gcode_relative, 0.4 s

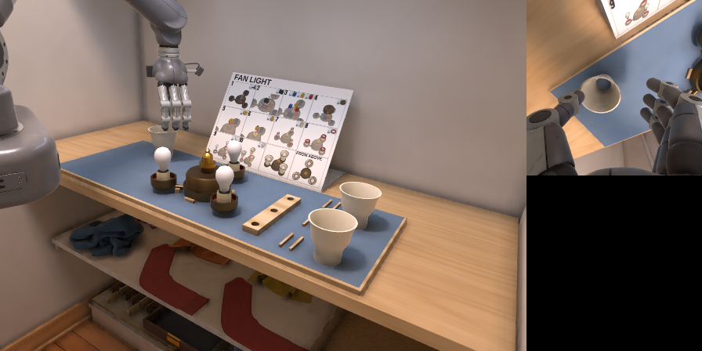R 558 439 142, 0 -1 -100, -21 -98 1, 103, tips 0 -64 176, 30 62 178, 0 62 178, -30 62 178. Base. Camera 77 -646 440, 57 73 -38, 80 -60 6

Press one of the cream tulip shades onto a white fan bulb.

G91 G1 X-9.1 Y28.3 Z-9.5 A0.0 B-0.2 C6.7 S103.9
